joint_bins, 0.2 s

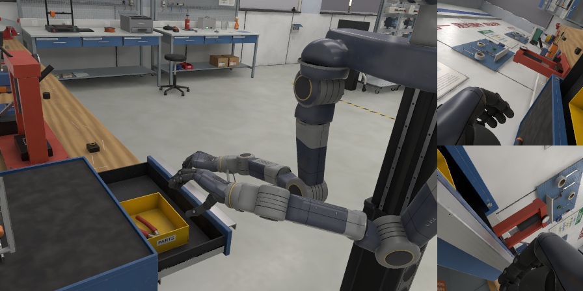R joints 97 -2 -2 78 87 -44 -119, 206 -639 64, 27 -64 -72, 70 -38 60, 0, tips 14 40 124, 21 49 125, 4 50 125, -12 51 122, -28 53 109. L joints -73 26 37 82 39 -37 -79, 436 -270 234, 52 -52 -67, 1 80 -61, 60, tips 15 -9 125, 21 -84 126, 4 -84 125, -12 -85 122, -28 -87 109. Torso joints 737. Camera 837 382 729, -55 -73 -41, -82 57 8

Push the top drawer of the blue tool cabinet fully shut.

119 128 120 127 132 145 128 1 128 128 128 128 128 128 128 128 128 128 128 128 128 128 128 128 128 128 128 128 128 128 160 128 128 128 128 128 128 128 128 128 128 128 128 128 128 128 128
